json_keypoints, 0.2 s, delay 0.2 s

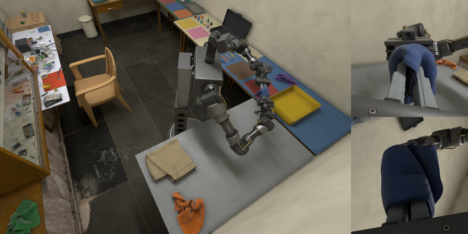R 507 -55 1076, 12 99 2, -96 11 26, 6. L 510 -21 1078, -12 -99 0, -99 12 0, 12. Base. Camera -115 -977 2038, -3 56 -83, 100 7 1
{"right": {"points": [492.6, -173.8, 1073.8, 519.1, -56.0, 1072.9, 493.9, -53.2, 1079.7]}, "left": {"points": [524.5, 98.3, 1077.5, 494.3, -18.9, 1077.6, 526.4, -22.7, 1077.6]}, "base": [0.0, 0.0, 0.000]}

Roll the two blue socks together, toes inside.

{"right": {"points": [493.1, -172.4, 1074.3, 520.8, -54.8, 1074.3, 492.6, -51.6, 1078.2]}, "left": {"points": [524.0, 97.0, 1077.3, 500.1, -21.0, 1077.2, 519.9, -23.3, 1077.2]}}
